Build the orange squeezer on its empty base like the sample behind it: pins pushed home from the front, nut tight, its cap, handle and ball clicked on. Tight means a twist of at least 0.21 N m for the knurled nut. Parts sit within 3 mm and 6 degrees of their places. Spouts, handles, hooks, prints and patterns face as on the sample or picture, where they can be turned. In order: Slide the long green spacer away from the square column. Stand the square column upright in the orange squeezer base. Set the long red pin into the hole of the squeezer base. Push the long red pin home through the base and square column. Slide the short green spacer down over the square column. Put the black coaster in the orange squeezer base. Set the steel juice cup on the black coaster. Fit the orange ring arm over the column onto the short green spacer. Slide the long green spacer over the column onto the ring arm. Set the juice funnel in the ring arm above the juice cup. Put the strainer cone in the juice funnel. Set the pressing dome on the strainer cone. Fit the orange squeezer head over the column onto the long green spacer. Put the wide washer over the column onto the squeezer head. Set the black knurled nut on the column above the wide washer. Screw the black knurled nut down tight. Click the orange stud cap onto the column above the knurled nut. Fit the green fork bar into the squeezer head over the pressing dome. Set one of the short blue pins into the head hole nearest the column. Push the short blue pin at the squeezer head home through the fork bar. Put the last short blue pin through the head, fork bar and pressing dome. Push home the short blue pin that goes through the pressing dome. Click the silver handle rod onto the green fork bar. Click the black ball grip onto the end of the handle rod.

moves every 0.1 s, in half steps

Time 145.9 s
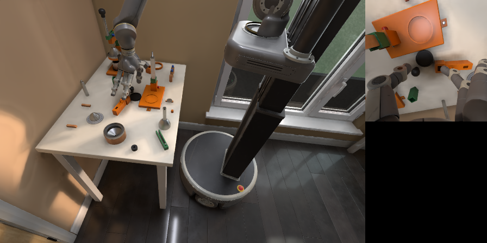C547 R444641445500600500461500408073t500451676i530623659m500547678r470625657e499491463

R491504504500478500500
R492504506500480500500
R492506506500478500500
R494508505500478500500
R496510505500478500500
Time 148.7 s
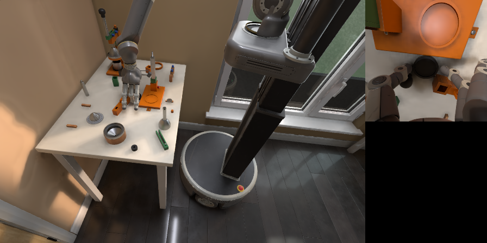C547 R444659446500600500498500400071t500452676i530623659m500546678r470625657e494507466

R500502500t500505499i500499501m500492499r500495504
Rt500506499i500495504m500492499r500493506
R500492500i500493506r500493506
R500472500t500506500i500493505m500494500r500492506e509482508
R498448494499504498500i500493505m500493499r500492506
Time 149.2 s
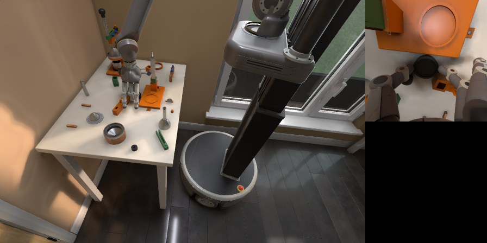C547 R444655446500600500497500400061t500457676i530614666m500541678r470615665e495505466

R494426485498512497500t500506499i500494504r500492505
R497424470496518495500i500493504m500492499r500492505
R507436462495524494500i500494504r500492505
R523458458495528494500i500494503r500493504
R539478456497534492500i500495503r500494503
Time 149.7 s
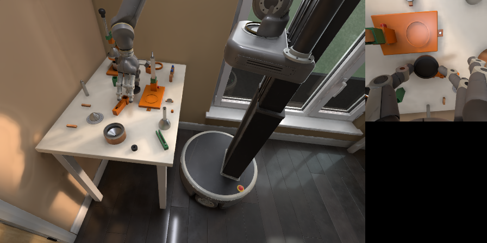C547 R447639437504600496476497403060t500457676i530604672m500541678r470603672e499492465

R547494460498536494500
R551504472500536497500i500496502r500498501
R549510489502534499500
R541514502502532499500
R535518514503532500500
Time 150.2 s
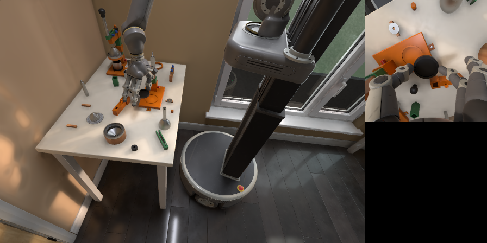C547 R460641432504600495445499417060t500457676i530600674m500541678r470600673e499486459

R533520525505536504500
R531520529506538505500
R528520531506534505500
R522524526505522504500
R515528516503510500500
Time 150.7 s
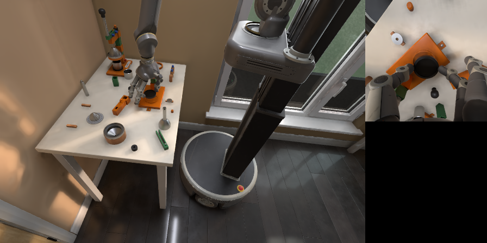C547 R467648440500600499424499436060t500457676i530600674m500541678r470600673e497484451

R509524508
hold
hold
R500498500
hold
hold
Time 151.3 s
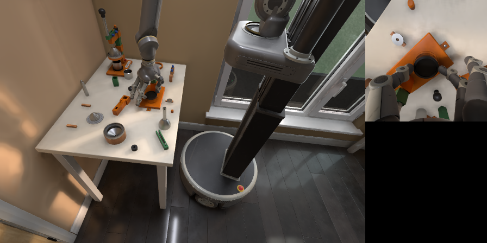C547 R468650440500600500423500436060t500457676i530600674m500541678r470600674e496486450

R500500500
hold
hold
R501508502500500503500
R501514502
R501516502
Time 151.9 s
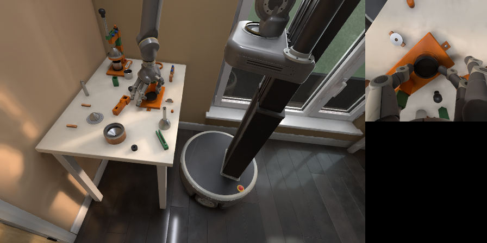C547 R468652441499600500423499436060t500457676i530600674m500541678r470600673e495488450

R498514501
R500510500
R500508500
hold
hold
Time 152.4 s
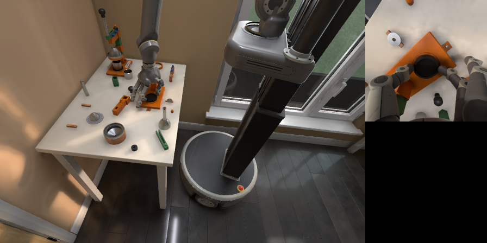C547 R468654441499600500423499436060t500457676i530600674m500541678r470600673e494490449

hold
Rt500503500m500493499
Rt500501500m500498500
Rt500499500m500501500
Rt500498500m500502500
Rt500497500m500503500
Rt500494500i500503498m500505500r500503498
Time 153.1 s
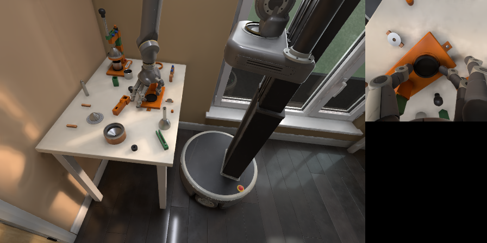C547 R468654441499600500423499436065t500455676i530600674m500543678r470600673e494490449

Rt500493500i500514492m500507500r500513492
Ri500516490r500515491
Ri500516489r500514491
Ri500512491r500511492
R500496500i500509493r500509493
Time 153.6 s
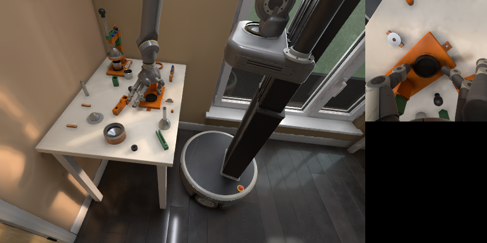C547 R468654441499600500423499436077t500449676i530622660m500549678r470619661e494490449

R500478500r500507495
R499460498
R489460498500502500500i500501499
R477474499500506500500
R457486499502512499500e503504518
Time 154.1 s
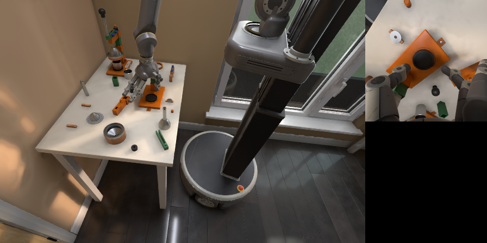C547 R464646440499600500421499438077t500449676i530624658m500549678r470624657e497484451

R443492500503518498500e496514511
R434492509504524499500
R430490517507528502500
R433488534509528506500
R439486552510526507500
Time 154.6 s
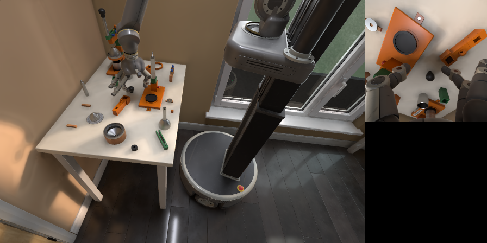C547 R446643447498600507409501459078t500449676i530623658m500549678r470624657e495488450

R448484571513524508500
R457482584514524509500
R462484590514522509500
R463488595514518509500
R463494595513514508500
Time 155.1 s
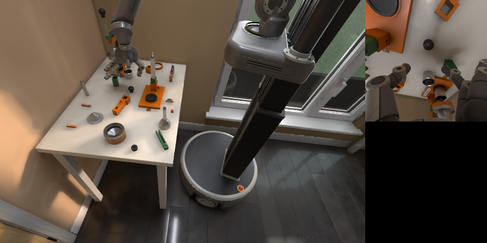C547 R434639471493598520402498479078t500449676i530623658m500549678r470624657e494490450

R463498595511510504500
R465500591508506504500
R467502584
R474504566
R482506546503500500500
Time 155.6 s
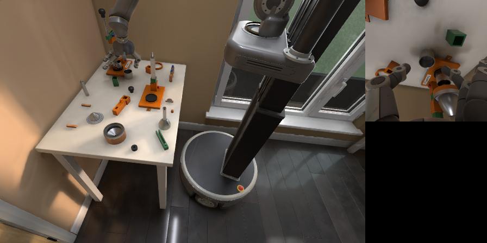C547 R426640493493597524402497483078t500449676i530623658m500549678r470624657e494498459

R488514524
R496524511
R499518506
hold
hold
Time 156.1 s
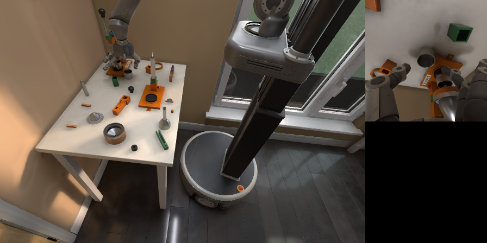C547 R425644495493596525402497483078t500449676i530623658m500549678r470624657e493503461

hold
hold
R500500500
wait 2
R499518498
R499536498
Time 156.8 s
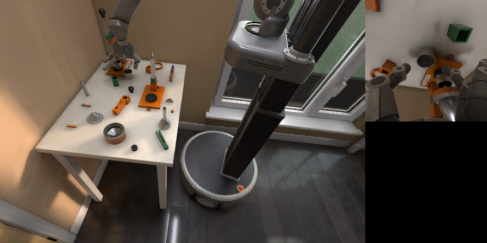C547 R425644495492596526402497483078t500449676i530623658m500549678r470624657e493504461

R500540497497500500500
R500534497
R500526500
R500518500
R499508498
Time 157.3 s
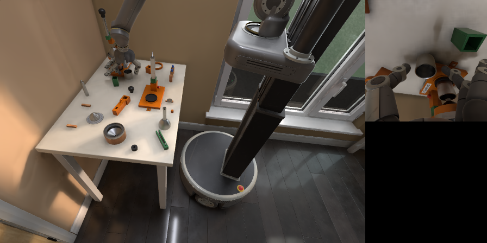C547 R425654495493597524402497483078t500449676i530623658m500549678r470624657e491511461

hold
hold
hold
Rt500504500m500496500
Rt500512500m500488500
Rt500512500m500488500
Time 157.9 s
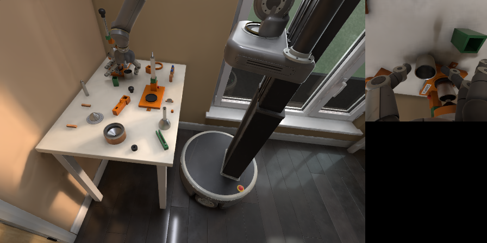C547 R425654494493597524402497483070t500452676i530623658m500545678r470624657e491511461

Rt500512500m500488500
Rt500502500m500498500
Rt500507499i500499500m500489498r500498502
Rt500514497i500496504m500480495r500494505
Rt500519495i500493506m500473492r500492506
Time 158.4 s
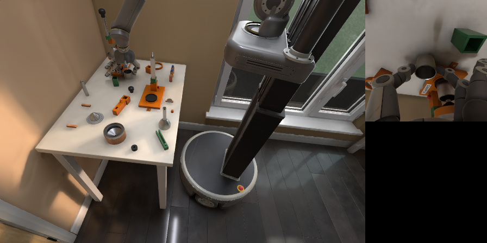C547 R425654494493597524402497483049t500462676i530621660m500534678r470624658e491511461

R501496502i500492506r500492506
R501480502t500519495i500492506m500474492r500492506
R500462500i500494505r500492505
R498452497i500494504r500492505
R500452493i500497502r500492505
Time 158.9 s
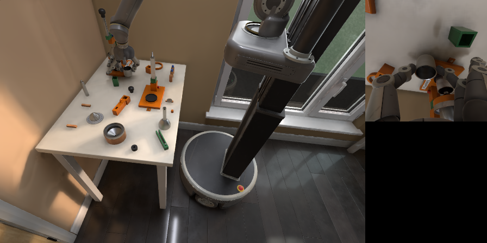C547 R425647494493597524402497483047t500463676i530610669m500533677r470609669e492505461

R504460485r500492505
R511472472498502501500r500492505
R523478453498506501500i500502498r500492504e506462481
R534478435497508500500
R542480419497512500500
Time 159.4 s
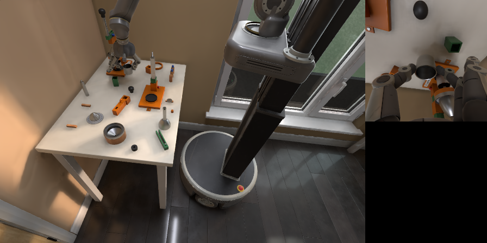C547 R429639484493597523401496486047t500464676i530603673m500533677r470597675e494494456

R547484413497516500500r500497501
R551486410499522498500
R551486410500524497500
R553488411500526497500
R555492412500528497500
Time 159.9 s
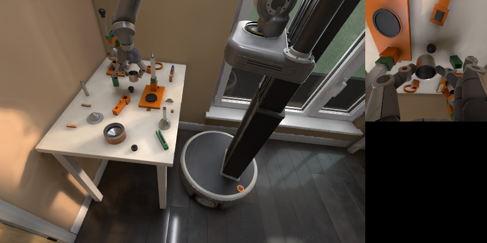C547 R443635459497597524400496507047t500464676i530602674m500533677r470594676e495483437

R557496418502528499500
R560500426502528499500
R560508443500524497500
R557516463500520497500
R553522481500514497500
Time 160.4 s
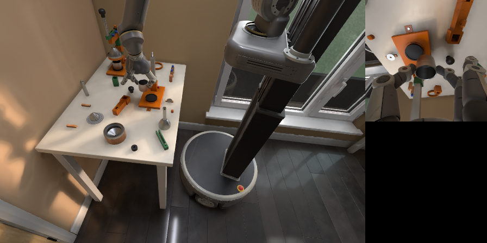C547 R459636442504597525405496531047t500464676i530602674m500533677r470594676e497479420

R548524487500508497500
R534526492
R518526497
R506518501
hold
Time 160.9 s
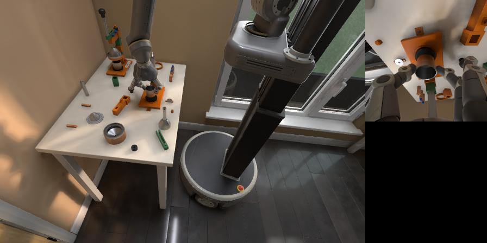C547 R467643440506597525406497534047t500464676i530602674m500533677r470594676e495483416

hold
hold
hold
hold
hold
R503508500
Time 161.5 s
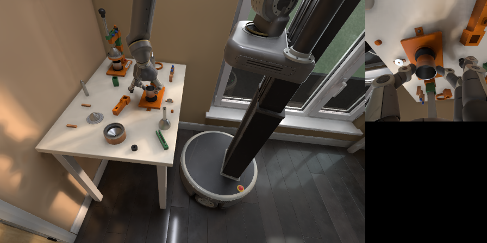C547 R467643440506597525406497534047t500464676i530602674m500533677r470594676e495483416

R504516499498500501500
R503518498
R502516499
R500514500
R500510500
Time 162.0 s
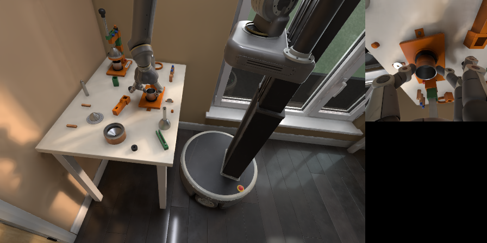C547 R467648440506597524406497534047t500464676i530602674m500533677r470594676e493486416

R500504500
hold
R500500500
hold
Rt500513497i500505497m500480495
Rt500505499i500502499m500493499
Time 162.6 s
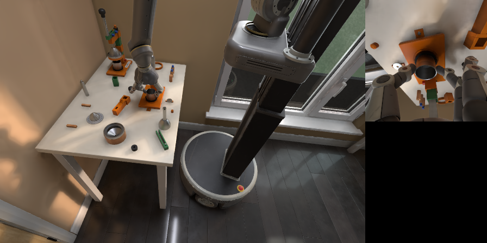C547 R467648439506597524406497534047t500463676i530602674m500534678r470594676e493487416

Rt500499500i500501500m500501500
Rt500498500i500499500m500502500
Rt500497500m500502500
Rt500496500i500497502m500503500
Rt500491500i500510494m500508500r500514493
